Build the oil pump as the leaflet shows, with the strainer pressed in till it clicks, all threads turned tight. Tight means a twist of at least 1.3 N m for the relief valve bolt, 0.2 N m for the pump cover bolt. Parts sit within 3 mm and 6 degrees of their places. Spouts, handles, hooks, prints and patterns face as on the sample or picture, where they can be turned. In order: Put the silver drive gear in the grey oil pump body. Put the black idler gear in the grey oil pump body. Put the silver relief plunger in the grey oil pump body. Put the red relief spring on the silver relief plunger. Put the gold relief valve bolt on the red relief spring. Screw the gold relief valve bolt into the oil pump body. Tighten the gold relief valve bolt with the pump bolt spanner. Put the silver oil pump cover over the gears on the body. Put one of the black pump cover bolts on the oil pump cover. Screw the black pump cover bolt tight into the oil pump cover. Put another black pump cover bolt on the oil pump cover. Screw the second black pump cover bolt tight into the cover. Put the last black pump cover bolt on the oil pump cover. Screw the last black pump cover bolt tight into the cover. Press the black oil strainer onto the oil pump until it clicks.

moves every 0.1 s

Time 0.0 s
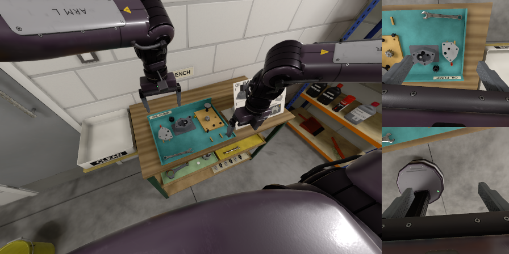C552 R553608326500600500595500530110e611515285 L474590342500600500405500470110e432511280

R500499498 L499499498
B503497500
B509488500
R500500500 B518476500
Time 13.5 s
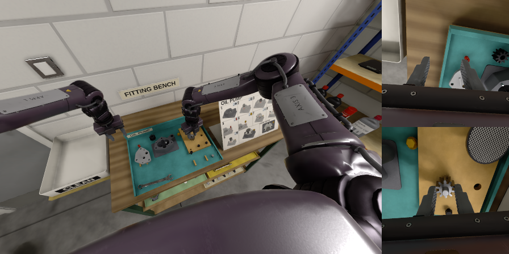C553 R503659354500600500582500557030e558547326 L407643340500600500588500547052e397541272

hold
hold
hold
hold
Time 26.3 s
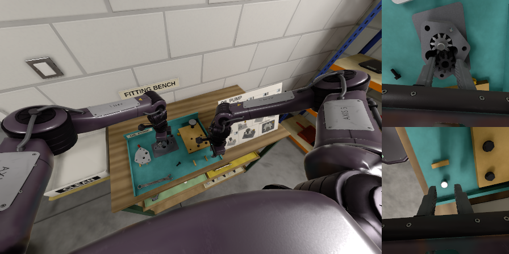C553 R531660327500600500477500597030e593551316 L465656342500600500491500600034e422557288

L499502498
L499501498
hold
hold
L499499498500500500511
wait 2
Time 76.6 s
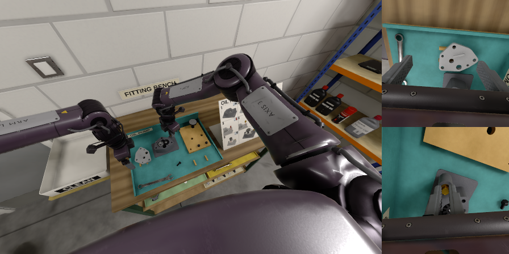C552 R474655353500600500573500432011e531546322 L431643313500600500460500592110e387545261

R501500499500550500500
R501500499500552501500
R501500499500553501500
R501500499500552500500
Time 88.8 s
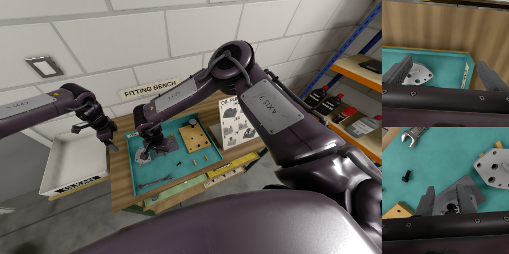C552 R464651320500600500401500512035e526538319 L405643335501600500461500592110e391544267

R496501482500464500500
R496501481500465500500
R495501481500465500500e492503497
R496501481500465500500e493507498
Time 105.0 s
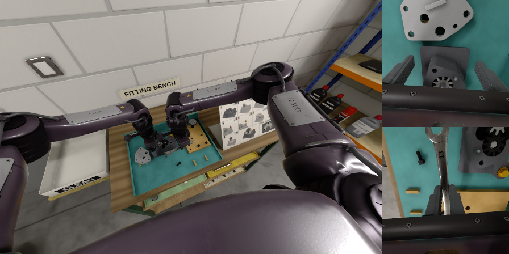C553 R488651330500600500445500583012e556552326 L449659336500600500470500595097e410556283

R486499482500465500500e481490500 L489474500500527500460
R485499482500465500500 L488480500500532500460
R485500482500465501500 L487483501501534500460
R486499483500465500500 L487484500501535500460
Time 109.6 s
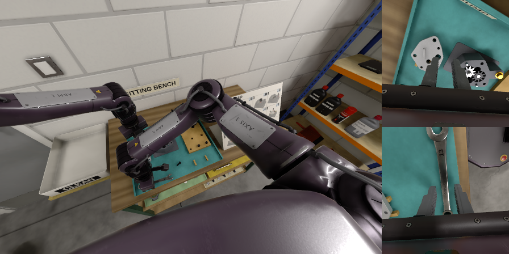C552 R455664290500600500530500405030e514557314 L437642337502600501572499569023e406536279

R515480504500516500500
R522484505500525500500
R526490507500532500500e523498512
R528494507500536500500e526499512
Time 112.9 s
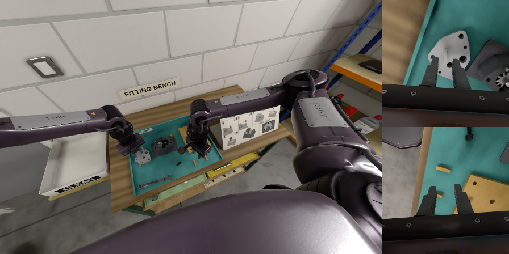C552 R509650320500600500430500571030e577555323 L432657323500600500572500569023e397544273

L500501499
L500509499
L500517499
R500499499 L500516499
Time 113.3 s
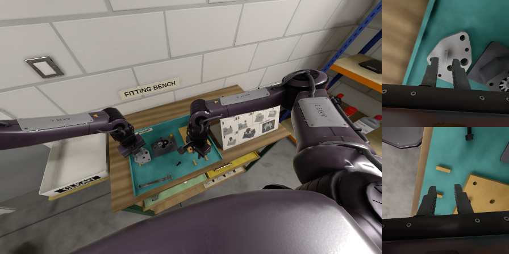C552 R509650320500600500430500571030e577555323 L432661323500600500572500569023e397547274

L500509499
L501504499
hold
hold
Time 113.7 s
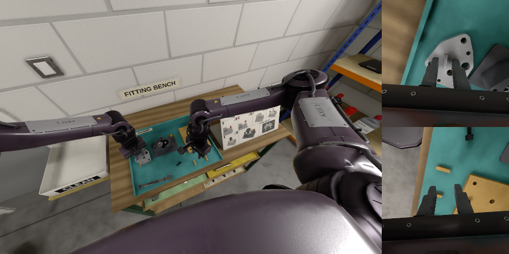C552 R509650320500600500430500571030e577555323 L432664324500600500572500569023e398549275

L500499499500500500478
hold
hold
hold
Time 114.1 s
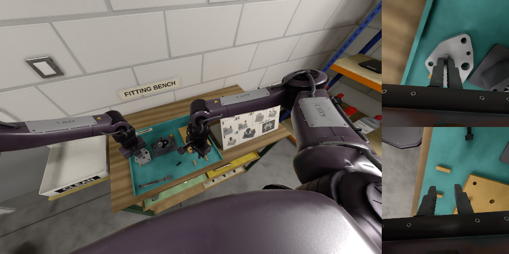C552 R509650320500600500430500571030e577555323 L432664323500600500572500569005e398549274

hold
hold
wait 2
L500490499
L501479499
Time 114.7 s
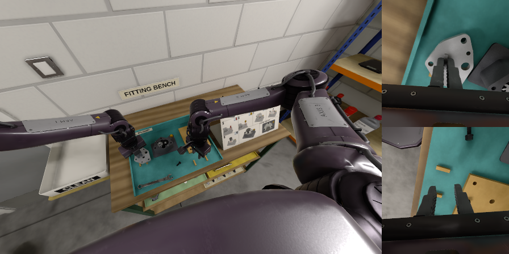C553 R509650320500600500430500571030e578555323 L432661323500600500572500569005e398548274

L503466500500504500500
L506460502500510500500
L512468506500521500500e510478505
L517481509500531500500
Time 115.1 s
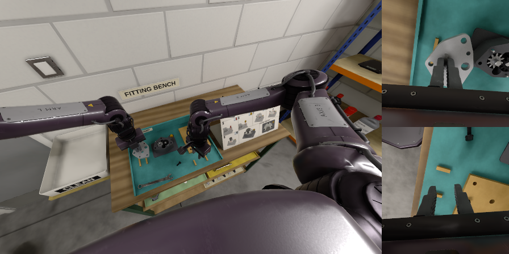C552 R509650320500600500430500571030e578555323 L436647326500600501587500549005e398539273

L519491512500534500500
L519497512500535500500e518502514
L519499511500535500500e519503514
L518499510500535500500e521501514
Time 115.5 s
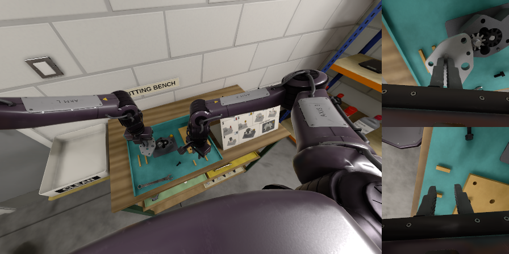C553 R509650320500600500430500571030e577555323 L444646331500600500600500497005e406537279

L518498511500535500500e523497513
L519499511501534500500e521501512
L519499511501534500500e519504511
L518500510500535500500e522502511
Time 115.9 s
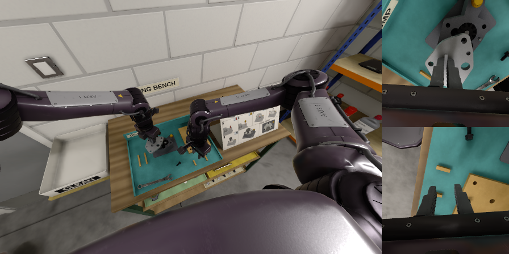C553 R509650320500600500430500571030e577555323 L452646337500600500584500446005e414537284

L518499511500535500500e522502510
L518499511500534500500e520505509
L516500509500530500500e519505508
L512502506500524500500e517506507
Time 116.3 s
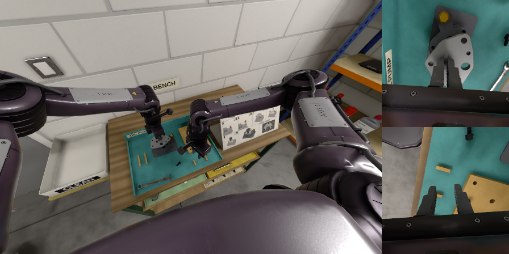C553 R509650320500600500430500571030e577555323 L459646341500600500553500415005e423537288

L508504503500516500500e510510505
L504505502501509500500e505509503
L501503500501504500500e503507502
Le502503501
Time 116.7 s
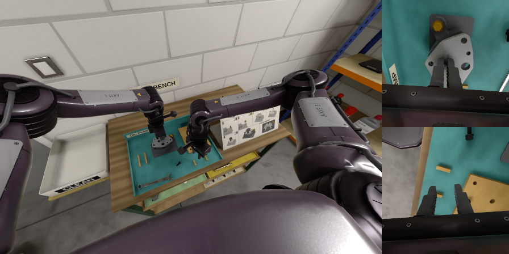C553 R509650320500600500430500571030e577555323 L462649343499600500538501407005e425540289

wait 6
L499499498
hold
hold
L499498499
L499500499
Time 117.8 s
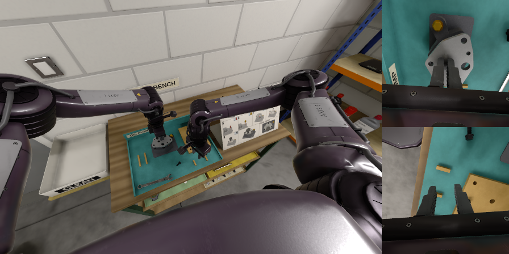C553 R509650320500600500430500571030e577555323 L461648343499600501538501407005e425540289

L498502499499500499500
L498504498
L499504498500500500500
L500504498
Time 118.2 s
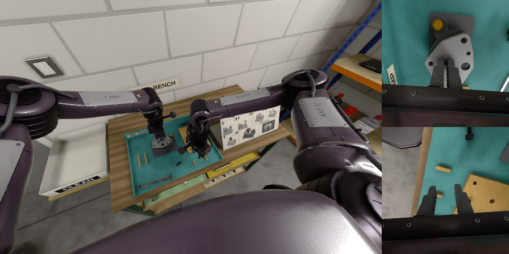C553 R509650320500600500430500571030e577555323 L461650343500600500538500407005e425541289

L500504499
L499505499
L499505499
L500504499
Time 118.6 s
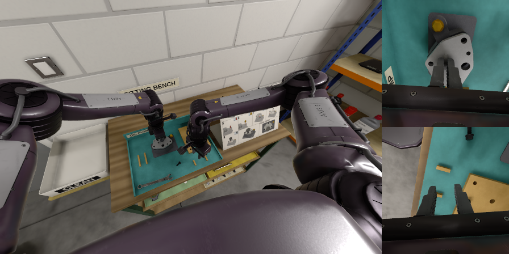C553 R509650320500600500430500571030e577555323 L461653343500600500538500407005e426543289

L500504498
L499505498
L499506498
L499507498
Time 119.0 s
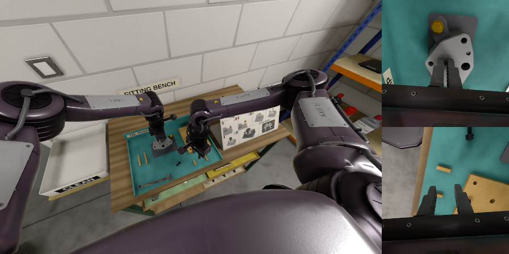C552 R509650320500600500430500571030e577555323 L461654343500600500538500407005e426544290

L499507498
L499509498e501513501
L499510498e498515501
L499500500e503499501
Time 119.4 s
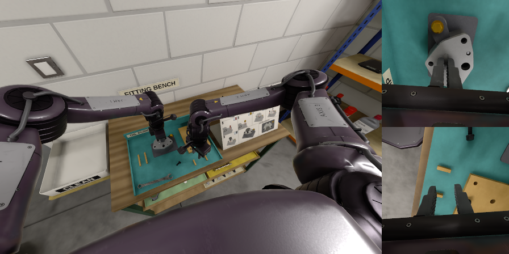C552 R509650321500600500430500571030e577555324 L461655344500600500538500407005e425546291

L499500499e502497500
Le500501500
hold
hold
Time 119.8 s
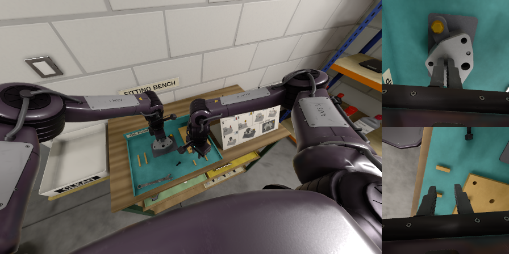C552 R509650320500600500430500571030e577554323 L461654343500600500538500408005e426544290

hold
R494503498497500503500 L499500498500500500515
R487507496493500507500 L499499498
R479510494489500512500 L499491498
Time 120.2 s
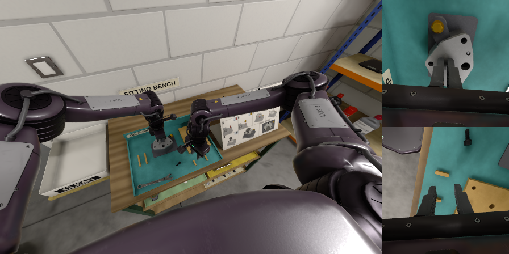C553 R507652319495600495430500571030e578556322 L461654343500600500538500408008e426544290

R473512493485500516500 L499482495
R469515492483500518500 L495480482
R467515492482500519500 L490484467
R469513492483500518500 L486493454
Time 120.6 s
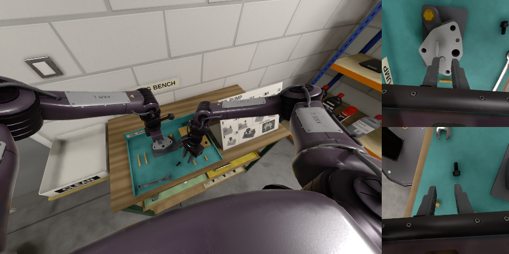C553 R495658317474593473430501571030e580565320 L459648338500600500538500408020e417538286

R475510493486501515500 L484501447
R483506495491501510500 L483503444500500500500
R490504497495500506500 L484503444
L485503444
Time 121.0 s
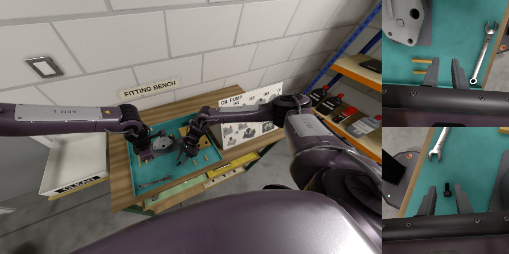C552 R486662315456579456430500571030e578572320 L452648312500600501538500408020e402536276

R499500499499500501500 L484504443e469507475
L484503444e464518469
L484503445e466520466
L486503452e473519468
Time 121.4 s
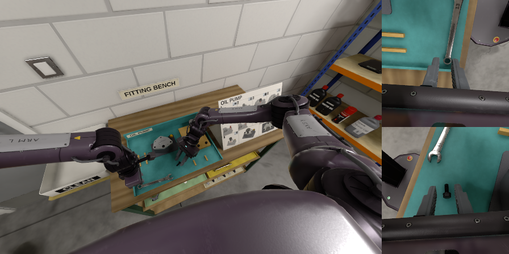C552 R485663315456578456430500571030e578572320 L445650287500600500538500408020e387542262

L490502462e480514473
L493502474e487511480
L496501484e493508488
Re498498501 L499500493
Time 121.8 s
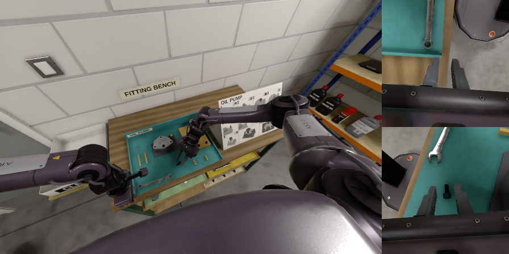C552 R486662315456578456430501571030e578572320 L442650276500600500538500408020e381547253

L500499498
hold
hold
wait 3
L501500500
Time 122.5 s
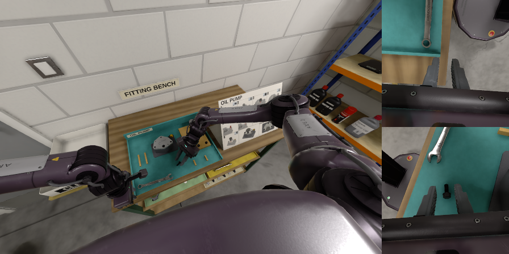C552 R485662315456578456430500571030e578572320 L442651275500600500538500408020e380547252

hold
hold
hold
R500507499
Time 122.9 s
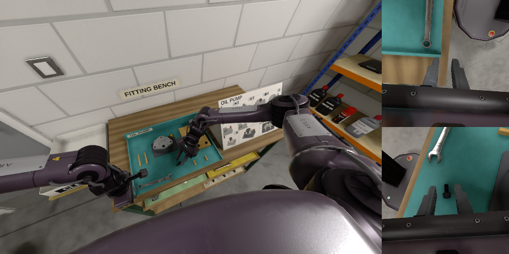C552 R485662315456578456430501571030e578572320 L442651275500600500538500408020e381547252

R500513498501501500500
R500511498
R500506499
hold
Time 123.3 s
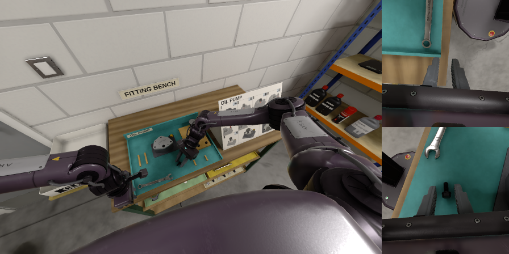C552 R485667315455578457430500572030e577574320 L442651275500600500538500408020e381547252

R500500499
R500500500500500500470
hold
R501499499
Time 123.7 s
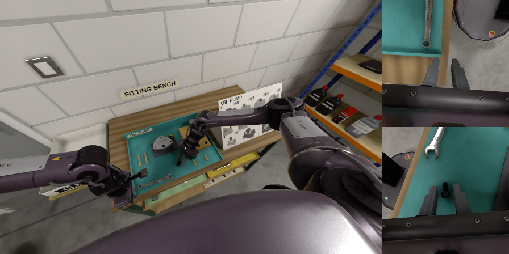C552 R485667315455578456430500572018e577574320 L442651275500600500538500408020e381547253

hold
hold
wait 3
R500491499
R501482500501499500500
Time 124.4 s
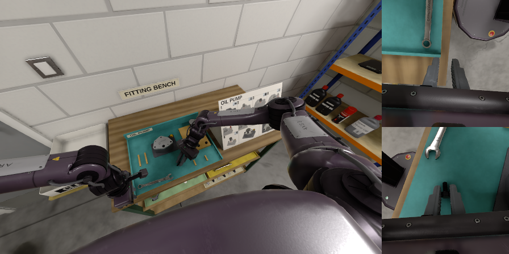C552 R485666315455578456430500572014e577574320 L442651275500600500538500408020e381547252

R504478502505496496500
R508479504509492491500
R511488508515487486500
R513498510519484484500
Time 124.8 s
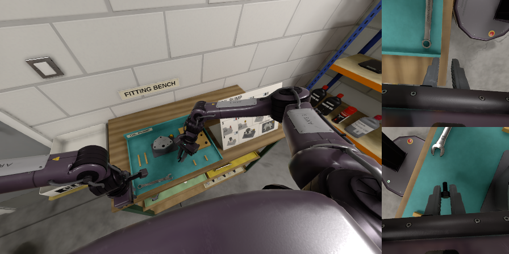C552 R487658317466586462424499565014e574566323 L442651275500600500538500408020e380547253

R514502512522483484500e468477511
R514502513524483485500
R514500514525484487500
R513500514525484489500
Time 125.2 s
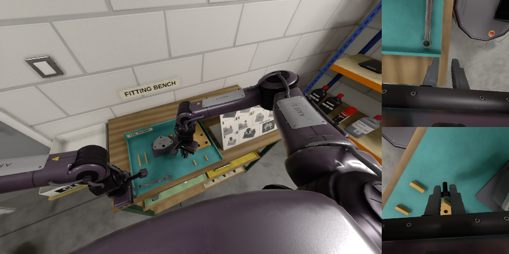C552 R494659324497600495409500541014e563556326 L442650275500600500538500408020e381547252

R512499515525483491500
R511498515526483492500
R510498515527484494500
R508498514526484496500
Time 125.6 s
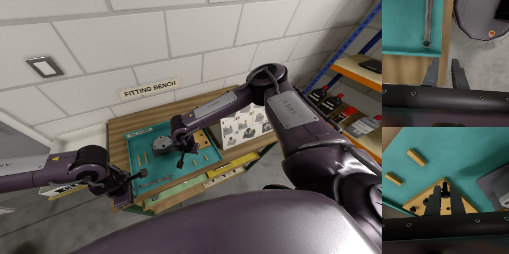C552 R499658331505594535401500516014e554553327 L442650275500600500538500408020e381547252

R507497512523486497500
R506498510519489499500e486500498
R504500506513492500500
R502501503508495500500
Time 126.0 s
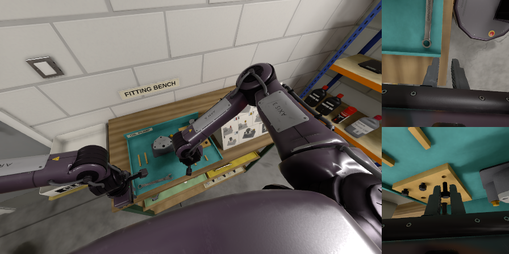C552 R501658335499580560400500498014e548553326 L442651275500600500538500408020e381547253

hold
R501500500
hold
R501499499
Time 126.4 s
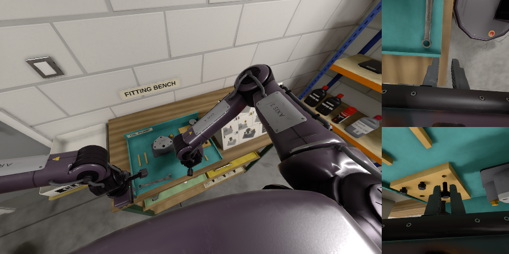C552 R501659336498578563400501496014e547554326 L442651275500600500538500408020e381547253

hold
hold
R501501499501498500500e505503500
R501503500501494500500e515504501 Le501502500
R502504500500493501500e520503501
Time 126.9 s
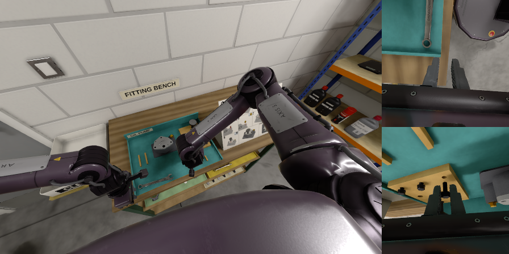C552 R501660336495577563400501492014e550556327 L442651275500600500538500408020e381548253

R502505499e515506500
R501504499e509508499
R500504499e506508499
R500505499e504507499
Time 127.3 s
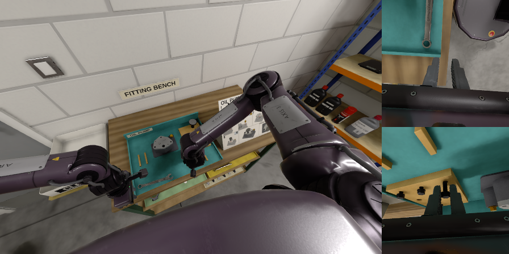C552 R501662336493577563401500488014e555558326 L442651275500600500538500408020e380547252

R500505499
R501505499
R501503499e502504499
Re505505499
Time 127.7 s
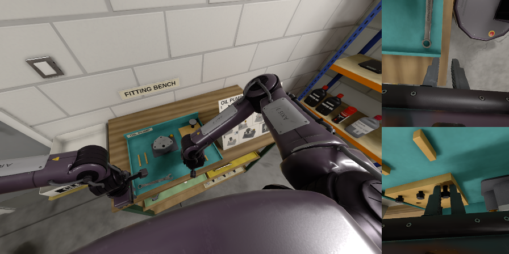C552 R501664336493577563401500488014e556560326 L442651275500600500538500408020e381547252

R501500499
hold
hold
R501500499500500500514
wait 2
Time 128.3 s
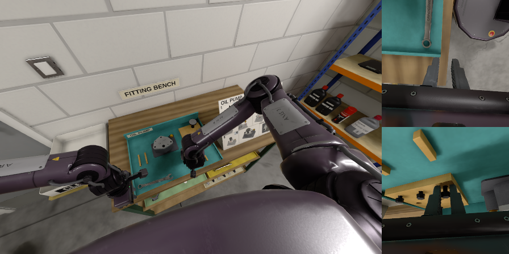C552 R501664336493577563401500488014e557561326 L442651275500600500538500408020e381547252

hold
R501500499
hold
hold
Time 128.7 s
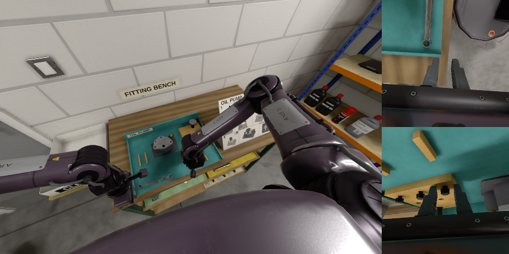C552 R501664336493577563401500488028e557561326 L442651275500600500538500408020e381547252

hold
R501498499
R501491499
R500483500499501500500
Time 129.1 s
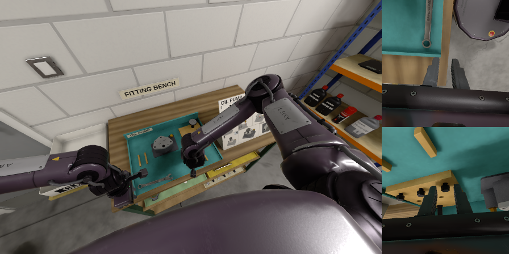C552 R501661336493578563401500489028e557560326 L442651275500600500538500408020e381547252

R501481500493506499500
R502484499486512499500
R503491500480518501500
R502498499477521502500
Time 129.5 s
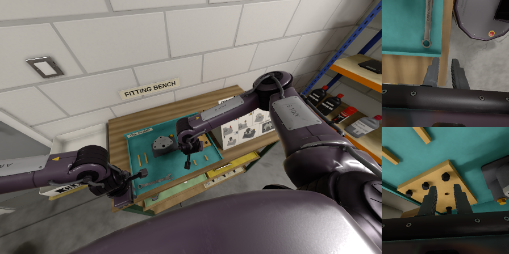C552 R502656336504590542401499510028e561558326 L442651275500600500538500408020e381547252

R501500499476521504500
R501500498476521506500
R500499498480518506500
R499499498484514506500
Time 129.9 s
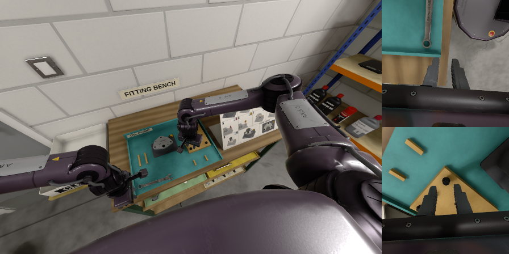C552 R502656336504600509408500539028e566559325 L442651275500600500538500408020e380547252

R499499499489510505500
R500499500494506503500
R500499499497503502500
hold
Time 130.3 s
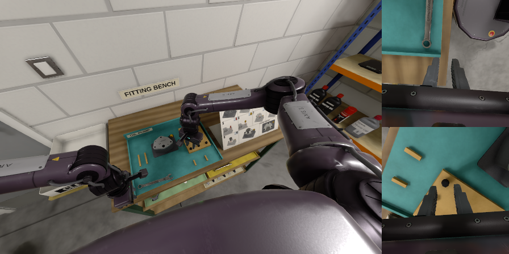C552 R501656336500600500411500546028e569560325 L442651275500600500538500408020e380547252

hold
R501510499501501500500e494502501
R501519499501502500500
R500517499500502500500
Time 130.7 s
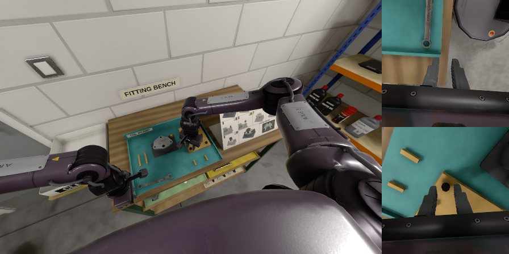C552 R501661336500600500412500548028e568561325 L442651275500600500538500408020e380547252

R500510499
hold
R501500499
R501500499500500500472
hold
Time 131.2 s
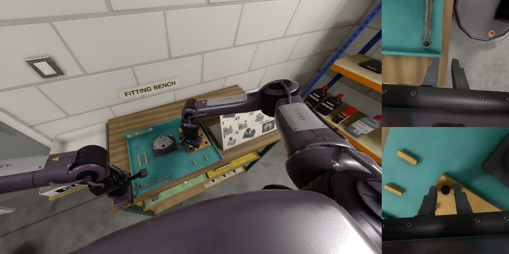C552 R501663336500600500413500549028e567563325 L442651275500600500538500408020e380547252

hold
hold
hold
hold
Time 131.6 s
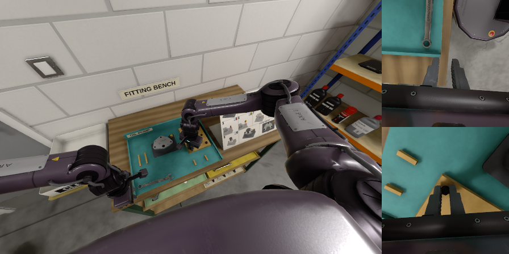C552 R501663336500600500413500549012e567563325 L442651275500600500538500408020e380547252

hold
hold
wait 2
R500490499
R500479499
